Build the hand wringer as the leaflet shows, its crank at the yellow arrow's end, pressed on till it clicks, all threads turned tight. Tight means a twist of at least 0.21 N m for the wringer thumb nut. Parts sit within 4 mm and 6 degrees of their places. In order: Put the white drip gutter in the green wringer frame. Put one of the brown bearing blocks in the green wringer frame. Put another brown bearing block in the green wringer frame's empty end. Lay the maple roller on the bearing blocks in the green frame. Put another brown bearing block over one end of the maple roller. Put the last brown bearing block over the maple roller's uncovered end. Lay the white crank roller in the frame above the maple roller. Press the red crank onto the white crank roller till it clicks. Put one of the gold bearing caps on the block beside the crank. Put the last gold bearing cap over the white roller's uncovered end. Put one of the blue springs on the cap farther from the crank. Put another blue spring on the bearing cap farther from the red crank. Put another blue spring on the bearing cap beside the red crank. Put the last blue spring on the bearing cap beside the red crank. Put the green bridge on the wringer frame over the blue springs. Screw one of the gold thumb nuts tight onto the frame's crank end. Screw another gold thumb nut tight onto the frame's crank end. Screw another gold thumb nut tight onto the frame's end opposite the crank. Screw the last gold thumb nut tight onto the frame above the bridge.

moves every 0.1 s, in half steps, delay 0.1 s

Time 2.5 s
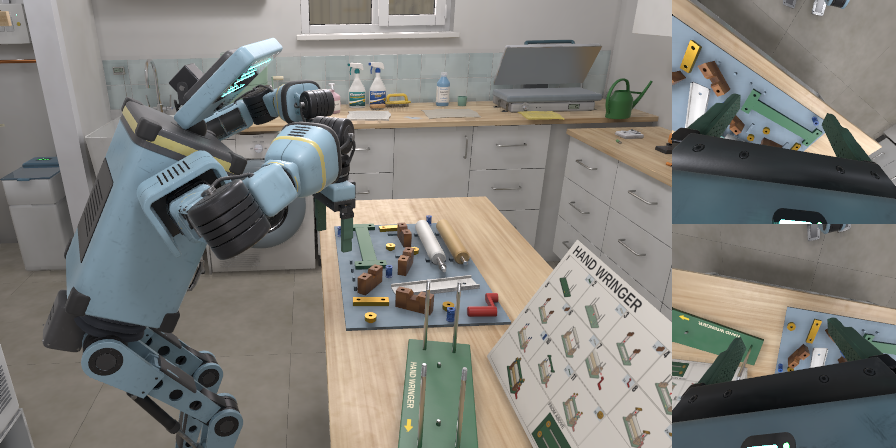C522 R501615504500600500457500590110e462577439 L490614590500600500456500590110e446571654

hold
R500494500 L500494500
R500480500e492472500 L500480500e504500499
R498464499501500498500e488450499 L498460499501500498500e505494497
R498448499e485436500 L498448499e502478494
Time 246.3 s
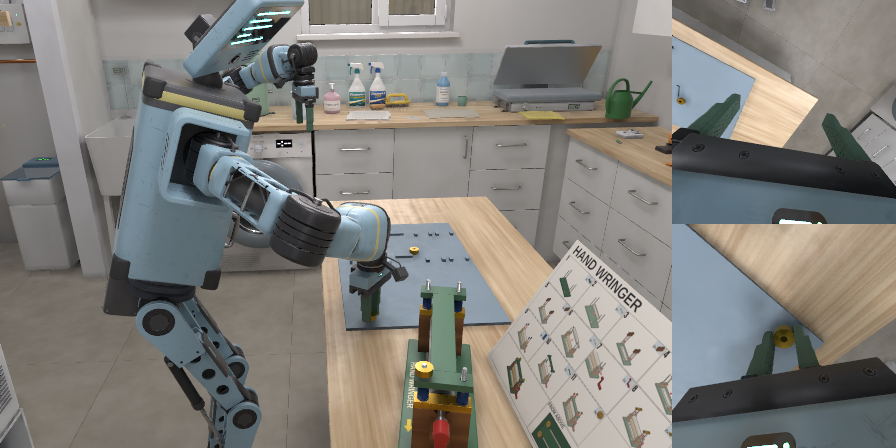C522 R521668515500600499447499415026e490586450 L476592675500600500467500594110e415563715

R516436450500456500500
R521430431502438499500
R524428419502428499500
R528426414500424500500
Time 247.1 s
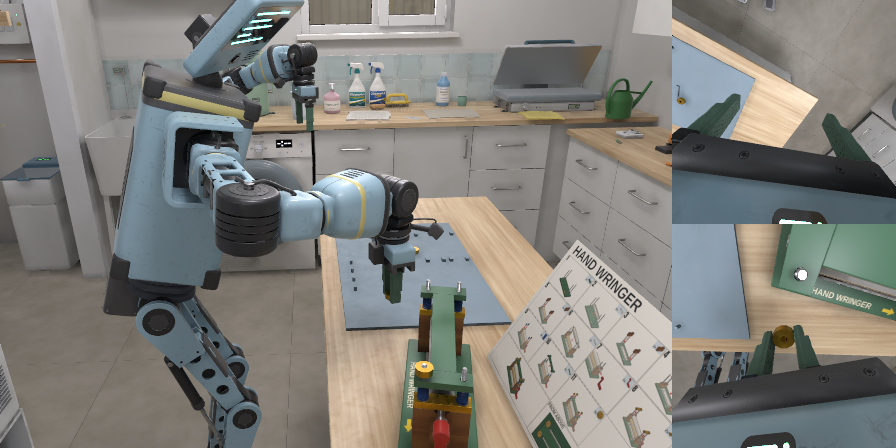C522 R530638484501600501537501407026e469576437 L476592675500600500467500594110e415563715

R526434414498422499500e482498491
R528446414500420500500e487502494
R528458414500420500500e495504496
R526472414499422498500
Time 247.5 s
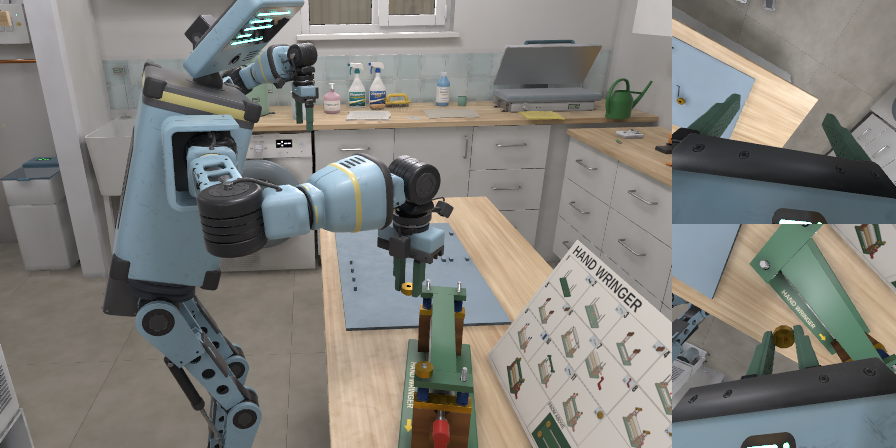C522 R536625466500600502582501443026e465575436 L476592675500600500467500594110e415564715

R526486414499422498500
R528494412498422499500
R528498414498422499500
R528500414499420498500
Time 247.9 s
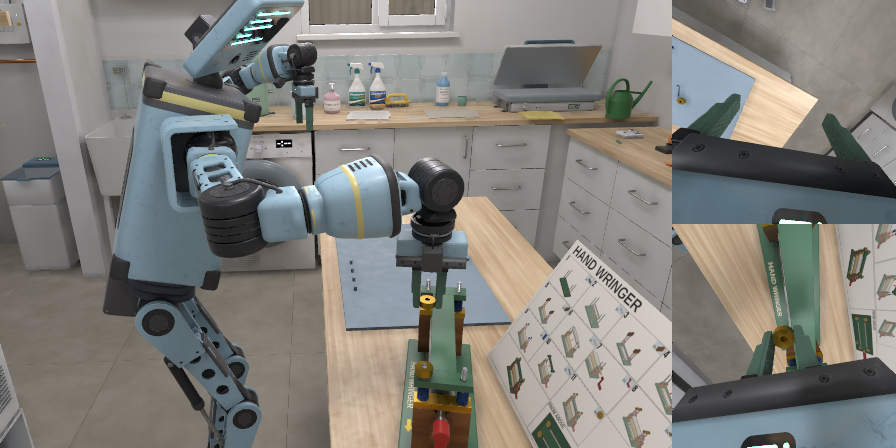C522 R542622447499600501600501497026e465575436 L476592675500600500467500594110e415564715

R528500414497420497500
R528500414497422497500
R527500416496424499500
R522502425496432499500
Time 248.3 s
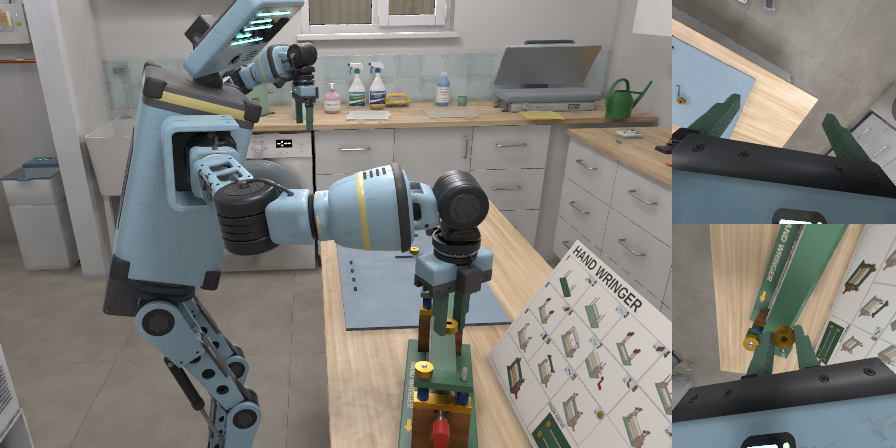C522 R547622429499600501585500552026e471575438 L476592675500600500467500594110e415564715

R519504439498442499500
R514510456498460499500
R511516476498478499500
R505512489498490499500
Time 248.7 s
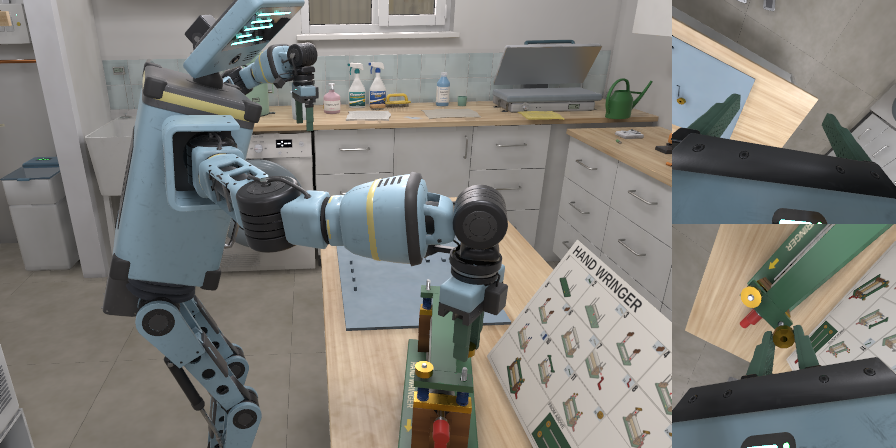C522 R551623417499600500561500579026e478575441 L476592675500600500467500594110e415564715

hold
R500500500
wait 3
R498502499
R498506499
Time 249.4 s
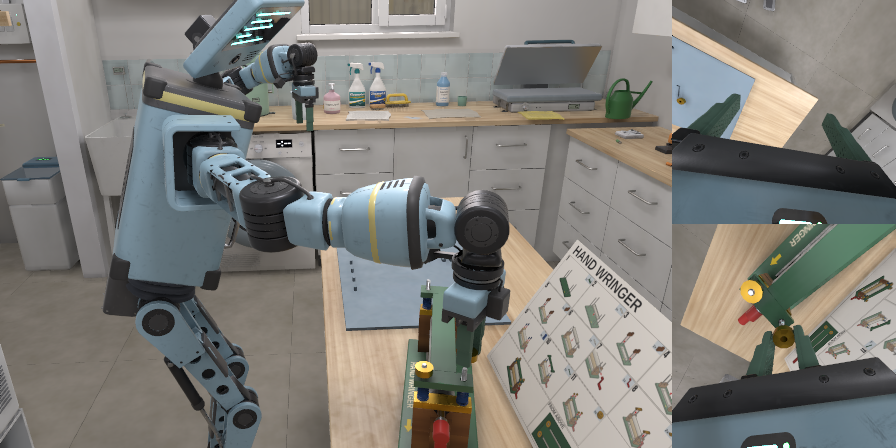C522 R551624416499600500559501581026e479576442 L476592675500600500467500594110e415564715

R496510499498500499500
R496512501
R498510501
R500510500
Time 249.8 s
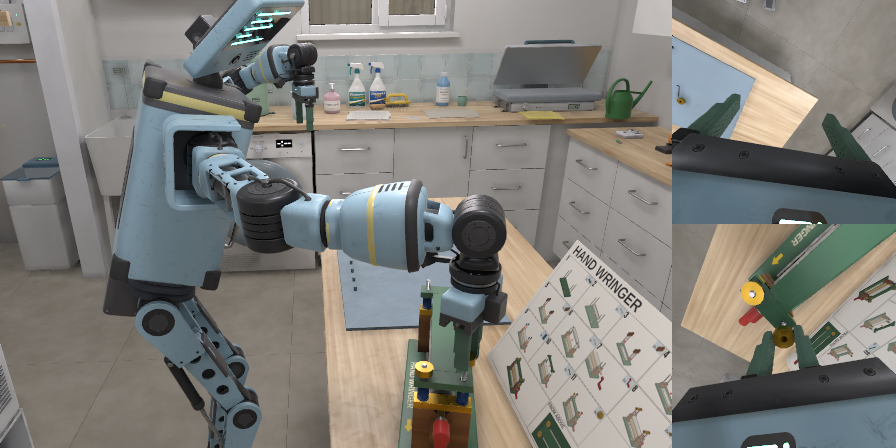C522 R551626416499600499559502581026e478576441 L476592675500600500467500594110e415564715

R500510500
R500512500
R500512500
R500510500
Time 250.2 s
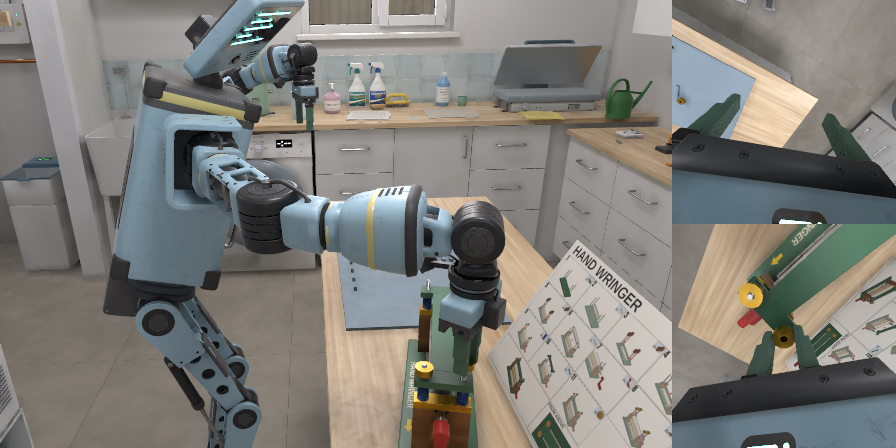C522 R551629416499600499559501581026e478576441 L476592675500600500467500594110e415564715

R500510500
R500510500
R500512500
hold
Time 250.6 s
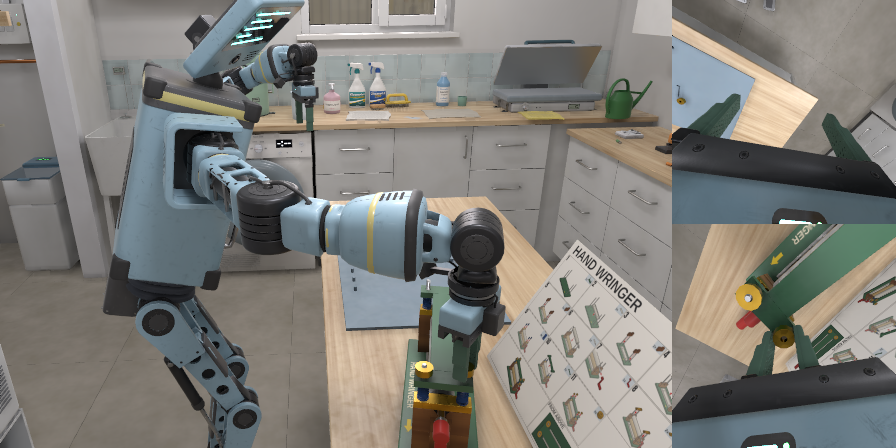C522 R551631416499600499559501581026e478577441 L476592675500600500467500594110e415564715

hold
R500500500
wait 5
R500500500500524500500
R500500500500552500500
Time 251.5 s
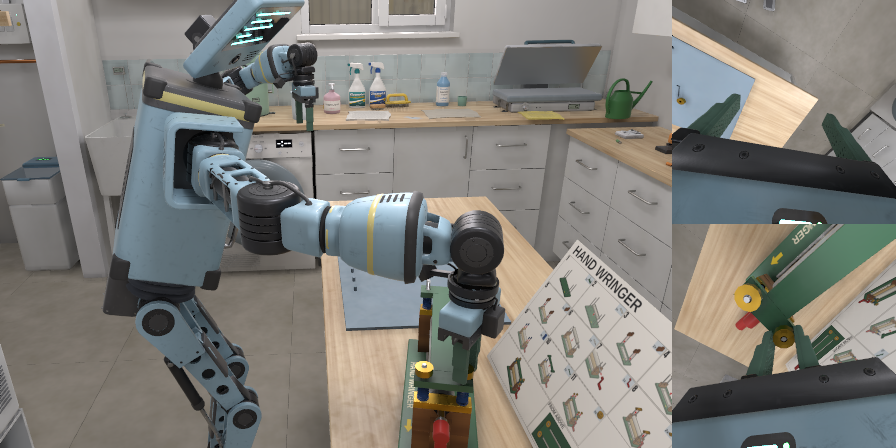C522 R551632416499600499559501581026e478577441 L476592675500600500467500594110e415564715

R500500500500580500500
R500500500500598500500
R500500500500606500500
R502500501501608498500
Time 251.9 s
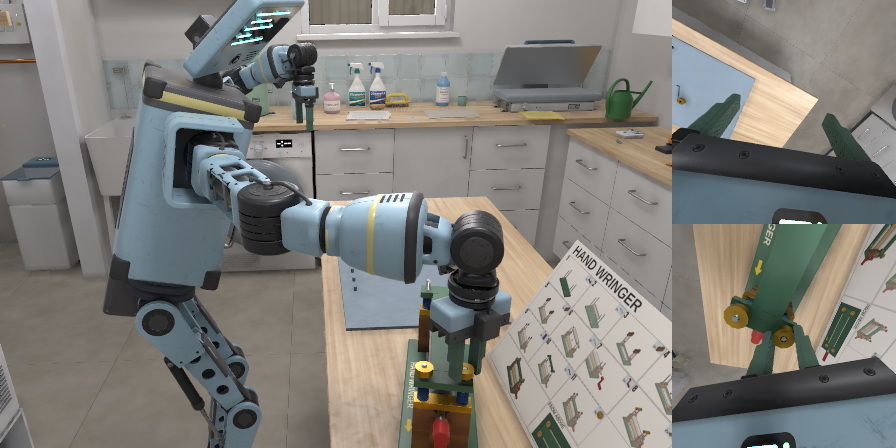C522 R550632416499600499592501539026e478577441 L476592675500600500467500594110e415564715

R502500501501608498500
R502500501500608500500
R502500501500608500500
R502500501501608498500
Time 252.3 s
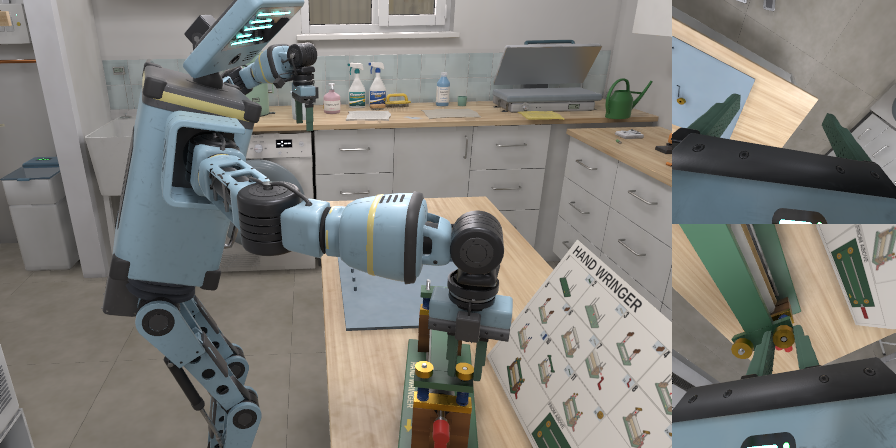C522 R550632416499600499592501461026e478577441 L476592675500600500467500594110e415564715

R502500501501610498500
R502500501501610498500
R502500501500608500500
R502500501500608500500
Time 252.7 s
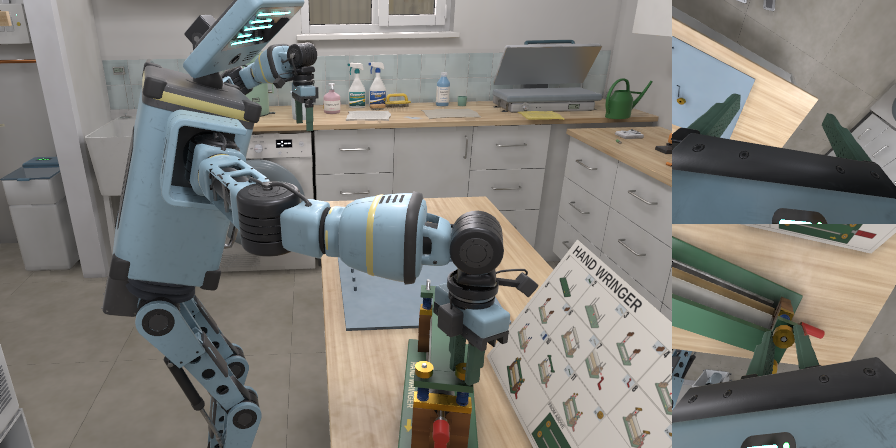C522 R550632416499600499535500406026e477577441 L476592675500600500467500594110e415564715

R502500501500608500500
R502500501501610498500
R502500499500608500500
R502500499500608500500
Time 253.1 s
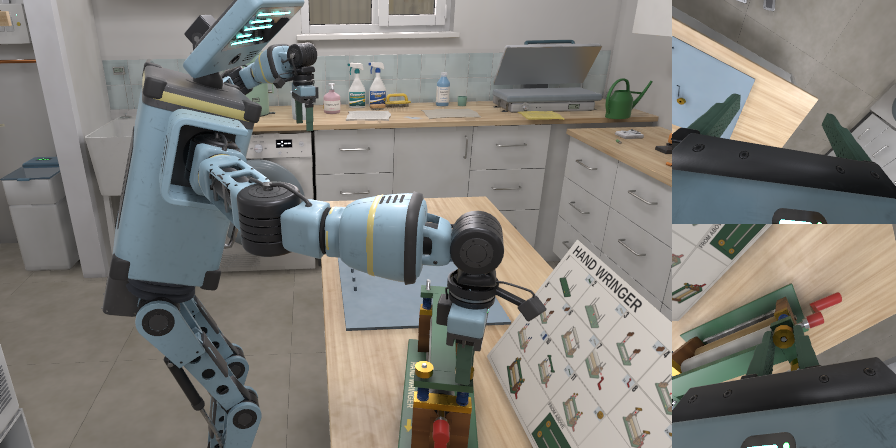C522 R550632416499600499456499410026e477577441 L476592675500600500467500594110e415564715

R502500499500610500500
R502500499498608499500
R502500499498608499500
R502500499501610498500
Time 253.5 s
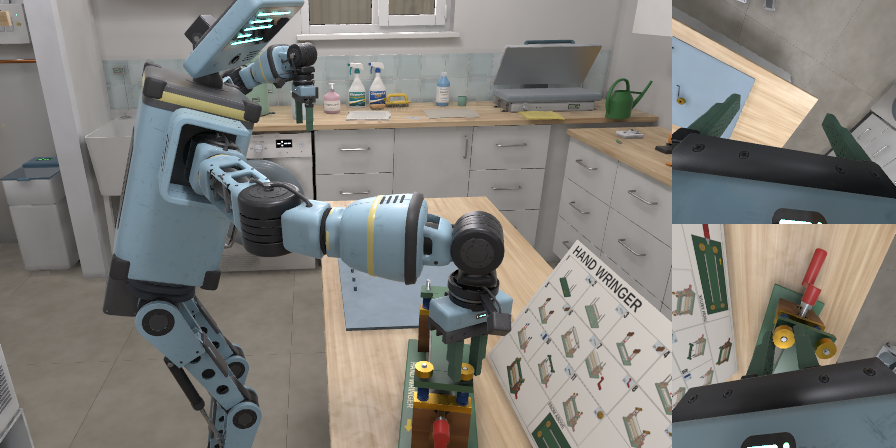C522 R550632416499600499402498479026e478578441 L476592675500600500467500594110e415564715

R502500499501608498500
R501500498500608500500
R501500498500608500500
R501500498500608500500
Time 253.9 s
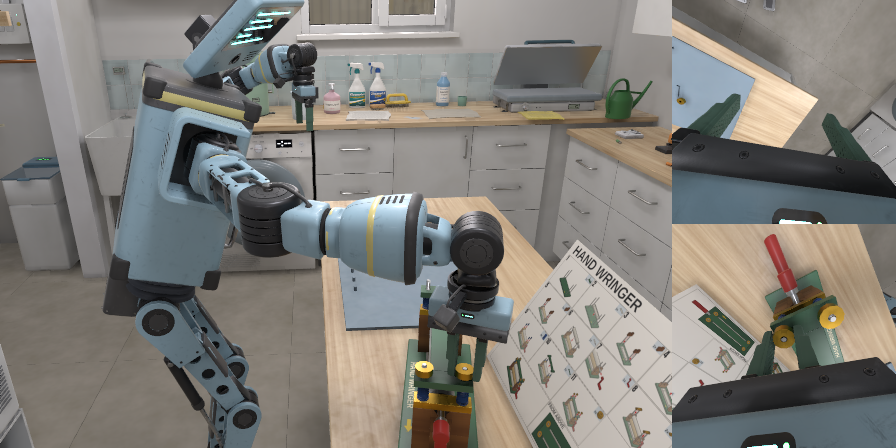C522 R550632416499600500412499548026e478578441 L476592675500600500467500594110e415564715

R500500500500610500500
R500500500500606500500
R500500500500588500500
R500500500500566500500
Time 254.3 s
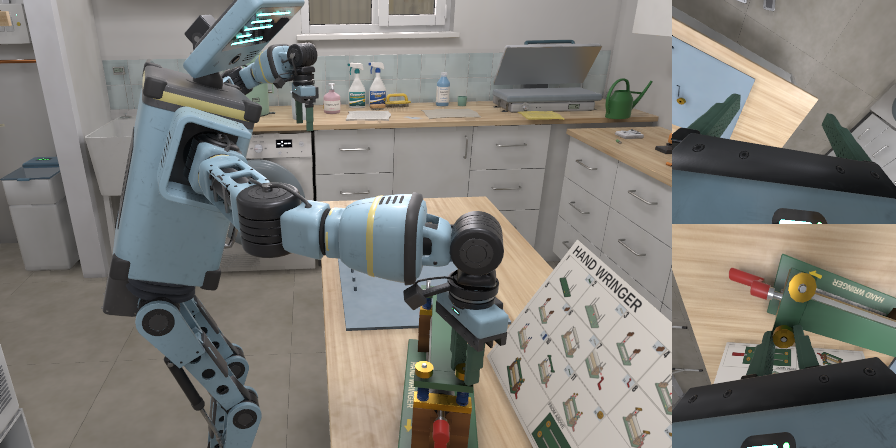C522 R550632416499600500473500596026e478578441 L476592675500600500467500594110e415564715

R500500500500536500500
R500500500500512500500
hold
hold
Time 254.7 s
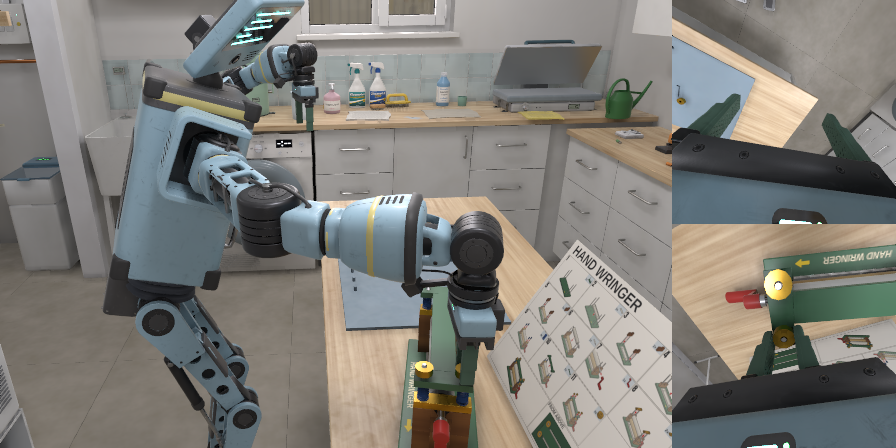C522 R550632416499600499504501600026e478578441 L476592675500600500467500594110e415564715

R500500500500478500510
R500500500500450500509
R500500500500424500500
R500500500500406500500
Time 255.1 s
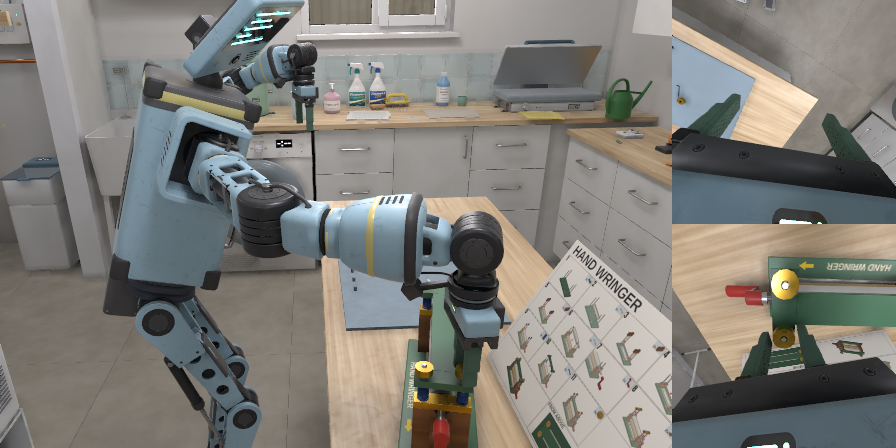C522 R550632416499600499486500599035e478578441 L476592675500600500467500594110e415564715

R500500500500398500500
R500500500498396499500
R500500500498394499500
R500500500500394500500
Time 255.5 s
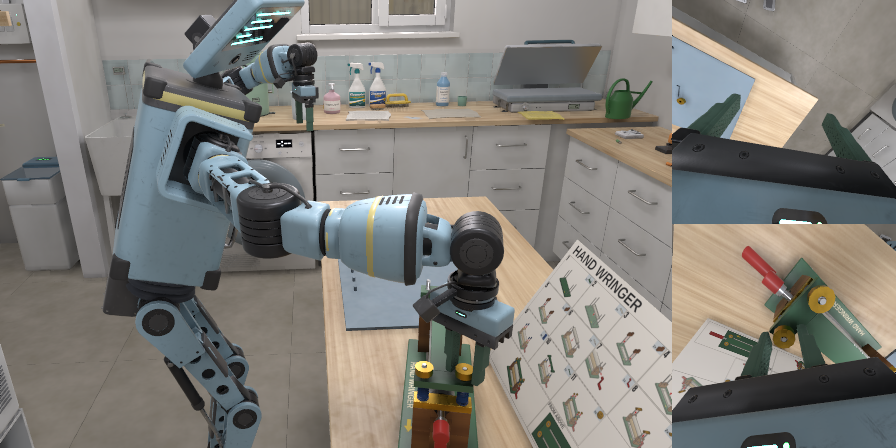C522 R550632416499600499424500565035e477578441 L476592675500600500467500594110e415564715

R500500500500396500500
R500500500500396500500
R500500500500396500500
R500500500500394500500
